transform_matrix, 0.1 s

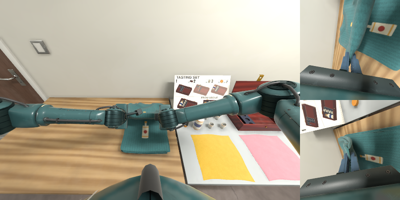R 507 -68 198, 69 -1 -72, -72 1 -69, 7. L 512 131 199, 70 1 -72, -72 0 -70, 7. Base. Head 0 40. Camera 114 0 643, 77 0 -64, 0 -100 0
right matrix: -0.014 -0.723 0.691 0.507 -1.000 0.007 -0.013 -0.068 0.004 -0.691 -0.723 0.198; gripper: 0.007
left matrix: 0.006 -0.715 0.699 0.512 -1.000 -0.001 0.008 0.131 -0.005 -0.699 -0.715 0.199; gripper: 0.007
base: 0.000 0.000 0.000
head: 0.002 0.699

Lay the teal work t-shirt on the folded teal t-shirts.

right matrix: -0.005 -0.717 0.697 0.497 -1.000 0.001 -0.007 -0.068 0.004 -0.697 -0.717 0.187; gripper: 0.004
left matrix: 0.007 -0.716 0.698 0.502 -1.000 -0.002 0.009 0.131 -0.005 -0.698 -0.716 0.187; gripper: 0.005
